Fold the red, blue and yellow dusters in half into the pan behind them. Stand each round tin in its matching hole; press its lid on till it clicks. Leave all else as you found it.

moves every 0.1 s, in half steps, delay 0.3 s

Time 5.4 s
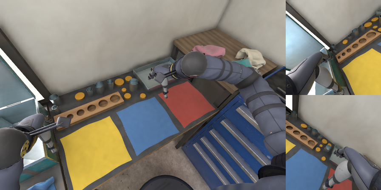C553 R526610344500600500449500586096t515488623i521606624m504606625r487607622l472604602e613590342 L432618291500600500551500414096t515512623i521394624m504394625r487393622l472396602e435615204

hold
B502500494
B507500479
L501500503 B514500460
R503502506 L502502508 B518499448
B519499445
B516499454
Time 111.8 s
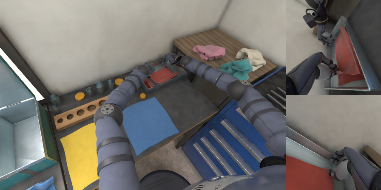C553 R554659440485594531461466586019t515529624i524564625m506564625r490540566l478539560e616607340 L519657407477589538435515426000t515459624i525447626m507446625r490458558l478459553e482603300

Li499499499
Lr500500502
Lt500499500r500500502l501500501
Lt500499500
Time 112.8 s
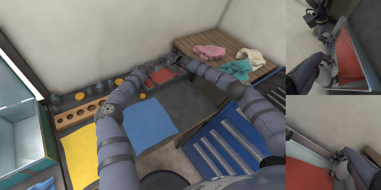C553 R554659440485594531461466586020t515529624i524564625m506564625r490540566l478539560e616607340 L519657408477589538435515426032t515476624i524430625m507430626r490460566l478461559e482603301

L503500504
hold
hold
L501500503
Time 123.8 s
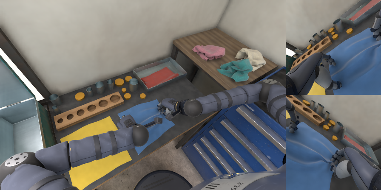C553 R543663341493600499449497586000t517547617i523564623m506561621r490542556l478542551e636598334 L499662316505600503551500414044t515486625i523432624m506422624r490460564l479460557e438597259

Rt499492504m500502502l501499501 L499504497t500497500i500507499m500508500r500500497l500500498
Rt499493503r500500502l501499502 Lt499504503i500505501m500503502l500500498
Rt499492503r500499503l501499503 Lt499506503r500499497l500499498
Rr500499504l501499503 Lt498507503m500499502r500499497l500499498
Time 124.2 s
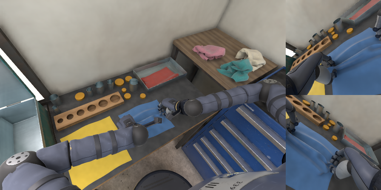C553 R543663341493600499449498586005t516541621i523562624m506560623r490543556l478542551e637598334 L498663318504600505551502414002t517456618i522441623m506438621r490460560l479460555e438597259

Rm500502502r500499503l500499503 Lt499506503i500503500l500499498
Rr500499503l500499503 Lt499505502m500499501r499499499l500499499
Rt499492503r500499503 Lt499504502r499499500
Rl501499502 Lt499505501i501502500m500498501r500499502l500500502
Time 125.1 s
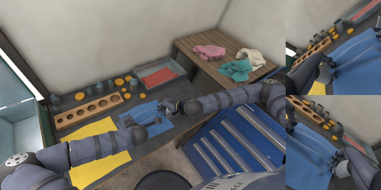C553 R543662341494600499449498586007t516540622i524563625m506560624r490541564l479539557e637598334 L498662318504600505551503414008t516464623i524444625m506437624r490459560l479460555e438596260

R500478500 L501500498i499507498m500503499
R501480498t500496501i500501500m501502501r500500502l500500502 L500498500t500494498m500502500r500499497l500499498
R501486498t500489501i500509500m501510501 Lt500493498i499507498m500503500
Rm500510500 L499498502
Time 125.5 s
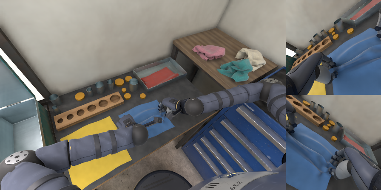C553 R543659341494600498449498586014t515533624i524562626m506562625r490541564l478539558e637596335 L498662318504600504551502414003t516461622i523447625m506440623r490458558l479460553e438596260

Rl501500500 Lm500504499l500499499
Lt500491497i498506498
hold
Rt500495500i500505500m500504500
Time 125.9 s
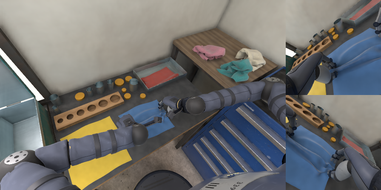C553 R543658341494600498449499586033t515523625i524571626m506571625r490541566l478539560e637596335 L498662318504600504551501414002t516462623i524448625m506441624r490457556l478458551e438596260

Rt500487500i500513500m500513500 Li499507498m500504499
Rt500485500i500514500m500514500 Lt501491497
hold
Lt501490497
Li498507497m500504498
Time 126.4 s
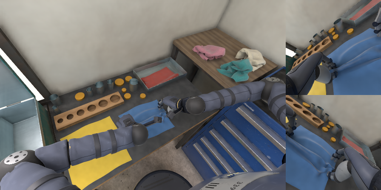C553 R543658341494600498449499586050t515515625i524580626m506580625r490541566l479539560e637596335 L498662318504600504551502414002t516462623i523448625m506442624r490457556l478458551e437596260

hold
hold
R497498501504500502500t500497500i500504500m500503500
R496496503509500505500
R496496507516502509500m500503500
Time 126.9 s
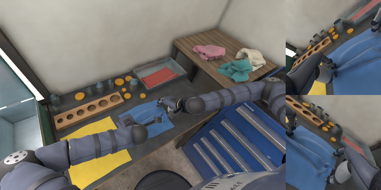C553 R543658341494600498449499586065t515506625i524586626m506586625r490541566l479539560e637596335 L498662318504600504551502414002t516462623i523448625m507442624r490457556l478458551e437596260

R496494511520502513500
R494496511522502514500
R494496511523502513500e504514493
R494500506516500509500
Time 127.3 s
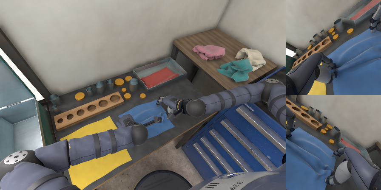C553 R542657343488599509451486586071t515504625i524590626m506590625r490541566l479539560e638598334 L498662318504600504551502414002t516462623i523448625m507442624r490457556l478458551e437596260

R496504503509500505500
R500512500
R502518501
R500516500
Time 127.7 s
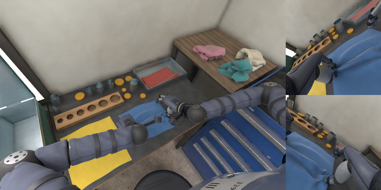C553 R540656345481596521452473584071t515504625i524590626m506590625r490541566l479539560e639601332 L498662318504600504551502414002t516462623i523448625m507442624r490457556l478458551e437596260

R500512500
hold
hold
hold
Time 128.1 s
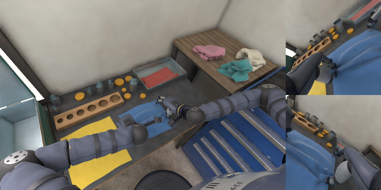C553 R540659345481596521452472584071t514504625i524590626m506590625r490541566l479539560e639602332 L498662318504600504551502414002t516462623i523448625m507442624r490457556l478458551e437596260

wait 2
R501506498t501500499
R503506495
R504506493
R507504492t501498500
R508504489
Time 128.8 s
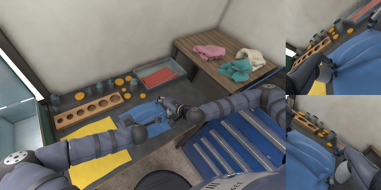C553 R540659344481596521452473584069t514505624i524590626m506590625r490541566l479539560e639602332 L498662318504600504551502414002t516462623i523448625m507442624r490457556l478458551e438596260

R507502488t501495500
R507502488t501494500
R507502488t501493500
R507504488
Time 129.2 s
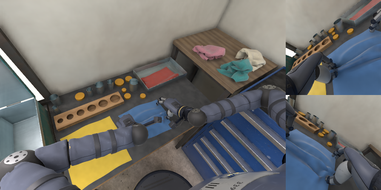C553 R542659342481596521453472584067t515507624i524590626m506590625r490541566l479539560e640603331 L498662318504600504551502414002t516462623i523448625m507442624r490457556l478458551e437596260

R507504488t500493500
R508504489t499492500
R508504489
R507504488t499491500
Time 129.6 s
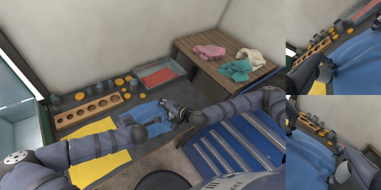C553 R543659340481596521453472584068t516507624i524590626m506590625r490541566l479539560e641604330 L498662318504600504551502414002t516462623i523448625m507442624r490457556l478458551e437596260

R507504488e503498499
R508506489t499491499e503498499
R507506492t499491499
R506506494
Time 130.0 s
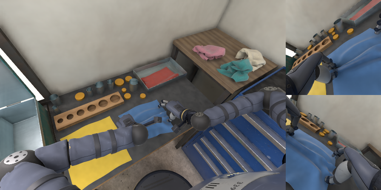C553 R544659338481596521453472584070t516505625i524590626m506590625r490541566l479539560e642604330 L498662318504600504551502414002t516462623i523448625m507442624r490457556l478458551e438595260

Rt498490498
hold
hold
R501502498t499504500i500493500m500492500
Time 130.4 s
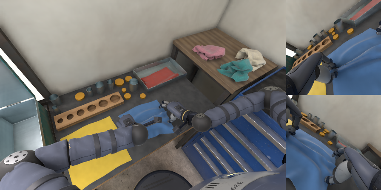C553 R545659338481596521453472584070t516505625i524590626m506590625r490541566l479539560e642603330 L498662318504600504551502414002t516462623i523448625m507442624r490457556l478458551e438596260

R500498500498500499500t500510500i500489500m500489500
R499492502495500497500t500511500m500495500
R496484507491500495500t500503500i500496500m500496500
R495486509488498493500t500503500i500498500m500498500
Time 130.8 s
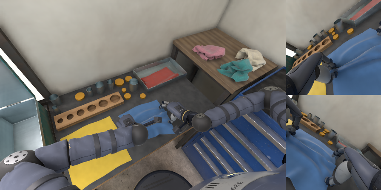C553 R545659337481596520453473584061t515507624i524584626m506583625r490541566l479539560e642603330 L498662318504600504551502414002t516462623i523448625m507442624r490457556l478458551e438596260

R492490510486498492500t500502500i499497500m500497500
R492498514482498488500i500499500
R490502515476498485500t500503500i500498500m500498500
R492506510481500489500t500501500i500501500m501500500
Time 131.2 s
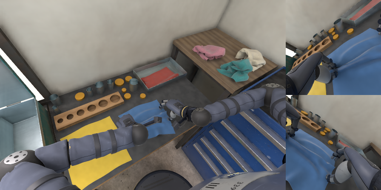C553 R544657339487599510451485586049t515514624i524578626m506579625r490541566l479539560e641600332 L498662318504600504551502414002t516462623i523448625m507442624r490457556l478458551e438596260

R495510504489500494500m500501500
R499514502m500501500e494498503
R500518500
R500520500
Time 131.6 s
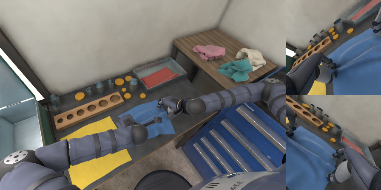C553 R542658340494600499450498586048t515515624i524578626m507579625r490541566l479539560e637597334 L498662318504600504551501414002t516462623i523448625m507442624r490457556l478458551e438596260

R500518500
R500512500
R500508500
hold
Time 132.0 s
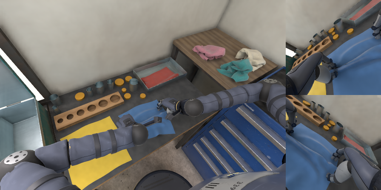C553 R542662340494600498449498586048t515515624i524578626m506579625r490541566l479539560e636598334 L498662318504600504551502414002t516462623i523448625m507442624r490457556l478458551e437596260

hold
Rt500499500
R500508500500500500500t500505500i500494499m500495500
hold
Ri500495500
Rt500501500i500496500m500495500
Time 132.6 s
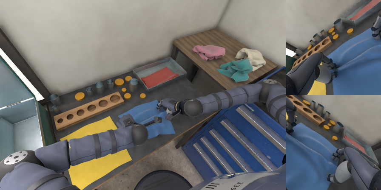C553 R542662341494600498450498586048t515515624i524578626m506579625r490541566l479539560e636598334 L498662318504600504551502414002t516462623i523448625m507442624r490457556l478458551e437596260

R503508499i500496500m500495500
Ri500495500m500495500
Rt500501500i500496500m500495500
Ri500496500m500499500
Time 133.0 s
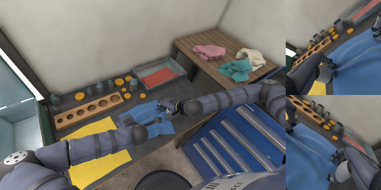C553 R542662341494600498449498586044t515515624i524571625m506576625r490541566l479539560e636598334 L498662318504600504551502414002t516462623i523448625m507442624r490457556l478458551e437596260

Ri500496500
Ri500496500
Ri500496500
Ri500496500m500499500
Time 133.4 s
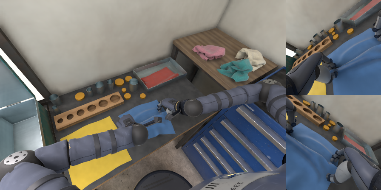C553 R542662341494600499449498586041t515514624i524566625m506575626r490541566l479539560e636598334 L498662318504600504551502414002t516462623i523448625m507442624r490457556l478458551e437596260

Ri500496500
Ri500496500
Ri500495500
Ri500495500
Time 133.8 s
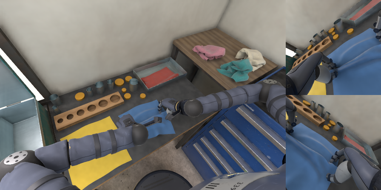C553 R542662341494600498449498586039t515515624i524561625m506576625r490541566l479539560e636598334 L498662318504600504551502414002t516462623i523448625m507442624r490457556l478458551e437596260

Ri500495500
Ri500495500m500499500
Ri500495500
Ri500495499
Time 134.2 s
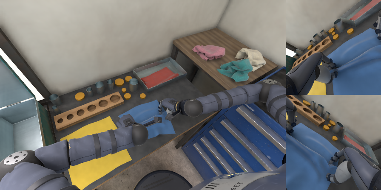C553 R542662341494600498449498586035t515515624i524555625m506576625r490541566l479539560e637598334 L498662318504600504551502414002t516462623i523448625m507442624r490457556l478458551e437596260

Ri500494499
Rt500507499i499498499m500497499
Rt501512499i499498499m500495499r500500497l500500498
Rt501513499i499498499m500494499
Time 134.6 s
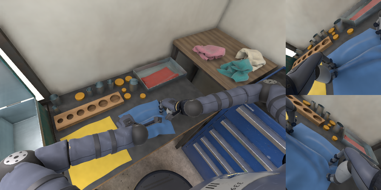C553 R542662341494600498449498586033t515515624i524550625m506576625r490541566l479539560e637598334 L498662318504600504551502414002t516462623i523448625m507442624r490457556l478458551e437596260

Rt501513499i499498499r500500497l501500497
Ri499498500m500496500r500500497l501501497
Rt501512499i499498500
Rt501512498i500497499m500497499r500500497l500500498
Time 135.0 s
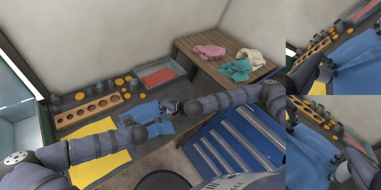C553 R543662340494600498449499586026t515518624i523547624m506572624r490541564l479539558e637598334 L498662318504600504551502414002t516462623i523448625m507442624r490457556l478458551e438596260

Rt501513498m500497499r500500497l500500498
Rt501513498i500497499m500497499l500500498
Ri500499500r500501497l500501498
Rl500501498
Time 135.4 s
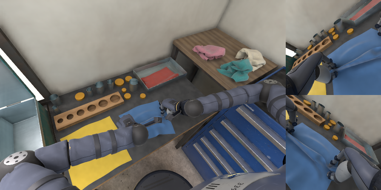C553 R543662340494600497449499586020t515521624i522544623m506568624r490541560l479540555e637598334 L498662318504600504551502414002t516462623i523448625m507442624r490457556l478458551e438596260

Rt501511498m500498500
Rt501512498r500501499l500501499
Rm500498500l500501499 Lt501489496
hold
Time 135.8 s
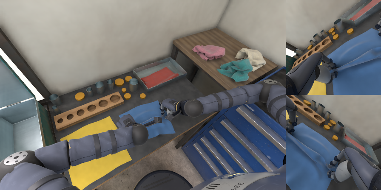C553 R543662340494600497449499586015t515524624i522542623m506566623r490541557l478541552e637598334 L498662318504600504551502414002t516462623i523448625m507442624r490457556l478458551e438596260

Rt501510498m500499500r499501499
Rm500499500
hold
Rm500499500
Rt501509498m500499500
Ri500501500
R502504501t500504500i502510503m500502501r500499502l500499501
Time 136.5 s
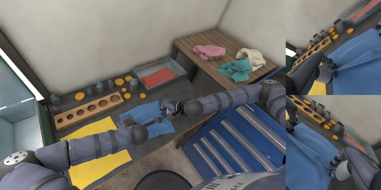C553 R543662340494600498449499586009t515528624i522542623m506562623r489543556l478542551e637598334 L498662318504600504551502414002t516462623i523448625m507442624r490457556l478458551e437596260

R504504497t500499501i503520504m500505502r501498507l501499504
Rt500496501i503525503m500507502r500498506l501498508
Rt499495501i501518501r500499504l501498507
Rt499494501i499516499m500505501r500500502
Rt499493501i499507499r500500502
Rt499493501m500504501r500500502
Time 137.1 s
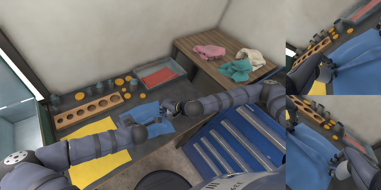C553 R543662340494600498449498586019t516529624i525561626m506566625r490540562l479540557e637598334 L498662318504600504551502414002t516462623i523448625m507442624r490457556l478458551e437596260

Rt499492501i500499500m500504501r500500502
Rt499492501r500500502
Rt499501501i500496501m500497501
Rt500503500i500496500m500496500
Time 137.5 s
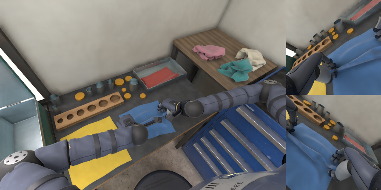C553 R543662340494600498449498586028t515527624i524570625m506569625r490540565l479539559e637598334 L498662318504600504551502414002t516462623i523448625m507442624r490457556l478458551e437596260

Ri500495500m500495500
Rt500505500i500494500m500494500
Ri500495500
Rt500505500i500494500m500499500
Rt500506500i500494500m500499499
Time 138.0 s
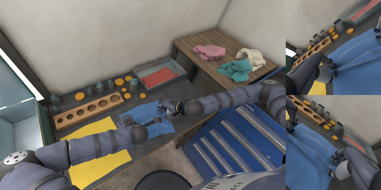C553 R543662340494600499449498586024t515527625i524565625m506567626r490540566l479539559e637598334 L498662318504600504551502414002t516462623i523448625m507442624r490457556l478458551e437596260

Rt500506500i500494500
Rt500507499i500494499
Rt500507499i500494500
Rt500503499i500494500
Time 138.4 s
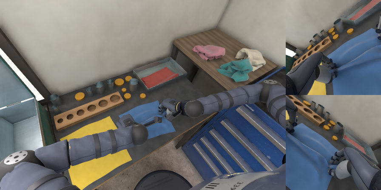C553 R543662340494600499449498586015t515532625i524558626m506566626r490540566l479539559e637598334 L498662318504600504551502414002t516462623i523448625m507442624r490457556l478458551e438596260

Ri500495499
Rt500505499i499497499m500499500
Rt501513496i499496498m500495498r500500499l500500499
Rt502520493i498494497m500492497r500500497l501500497
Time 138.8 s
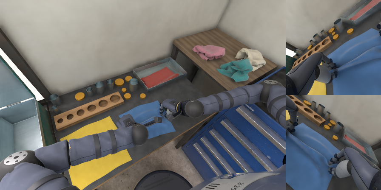C553 R543662339494600498449499586009t515533625i524550626m506566625r490540566l479539559e637598334 L498662318504600504551502414002t516462623i523448625m507442624r490457556l478458551e438596260

Rt502523491i498492496m499491496
Rm499495498r500500497
Rt502519493r500500497l501500497
Rm500497499
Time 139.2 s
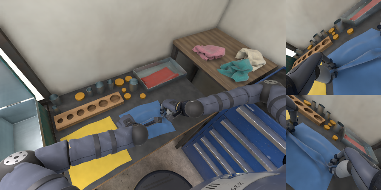C553 R543662339494600498449499586002t515538624i524549625m506560623r490540564l479539558e637598334 L498662318504600504551502414002t516462623i523448625m507442624r490457556l478458551e438596260

Rr500500497
Rm500496499r500501497l500500498
hold
Rr500501498l500501498
R501504503r500501498
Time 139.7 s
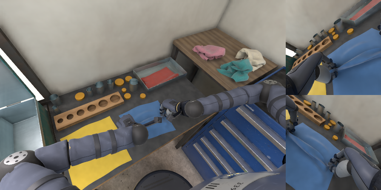C553 R543662339494600498449499586000t514540623i525550625m506559623r490540560l480539554e637598334 L498662318504600504551502414002t516462623i523448625m507442624r490457556l478458551e437596260

Rl500501499
Rr499501499l500501499
R501502503r499501499
R501500503l500501499 L500496500
R501494503r500501499 L500492500
R500484500i496490496 L500484500
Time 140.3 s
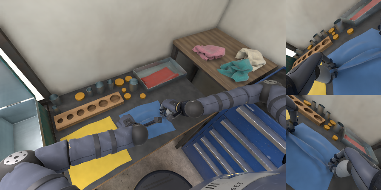C553 R543662339494600498449498586000t514541623i525550625m506559623r490542557l479541551e637598334 L498662318504600504551502414002t516462623i523448625m507442624r490457556l478458551e437596260

R500476500 L502478501
R499470502t504515494 L502472501501500498500
R499468502499500502500 L501470498t501490497
R499466502e502478505 L501470498
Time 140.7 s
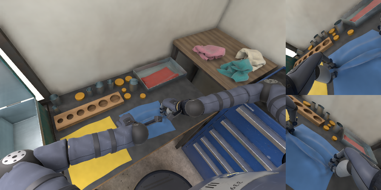C553 R543659340494600498450498586000t513543623i524550625m506558623r490543556l478541551e637597334 L498659318504600504551502414000t516461623i523448625m506444623r490457556l478458551e437594260

R498466504t504516494e501476507 L502470501
R500468504e502482505 L502468501503500499500m499502500
R500468504501500503500m500496499e505486503 L502470501
R499466506i496489496e505484503 L503470504t501490496i499508497m500503499
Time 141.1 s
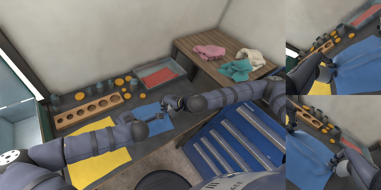C553 R542652340493600498450498586000t513543623i524550625m506558623r490543556l478541551e638593336 L498652318505600505551502414000t515461623i523448625m506444623r490457556l478458551e436592260

R501466507e505482503 L504468502502500501500
R502468508502500501500t504516493i496488495e505482503 L504470502
R502470508501500503500t505517493m500495498e508482502 L503470504503500499500
R501468510503500504500i497488495 L504472505504500500500
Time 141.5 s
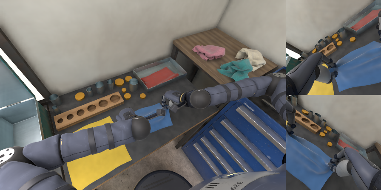C553 R542645342492600498450497586000t512543623i523551626m506558623r490543556l478541551e639589336 L499645318505600506551503414000t515461623i524449625m506445623r490457556l478458551e436589261

R501470510 L504472505
R502470513504500502500 L505472507502500501500
R504472514 L506474510504500502500
R504474514504500502500 L507476513e506484517
